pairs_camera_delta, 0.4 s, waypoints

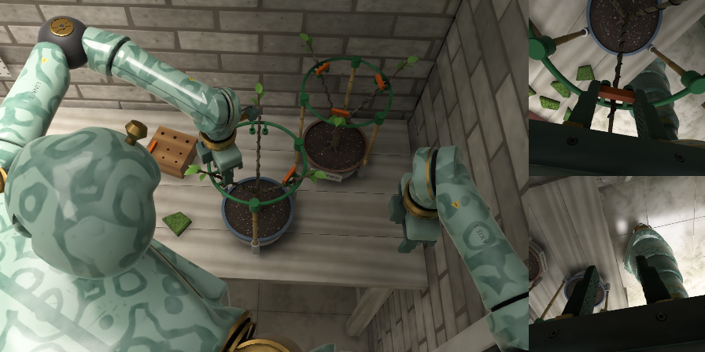R 251 104 873, 0 51 86, -4 86 -51, 46. L -89 -11 1047, -1 52 86, 46 76 -45, 41. Base. Camera 1218, 0 -51 -86

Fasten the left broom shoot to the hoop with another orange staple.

R: position x=+0 y=+0 z=+0 | L: position x=-1 y=+0 z=+1 rotation rx=+0.0 ry=+0.0 rz=+0.0 grip=+17
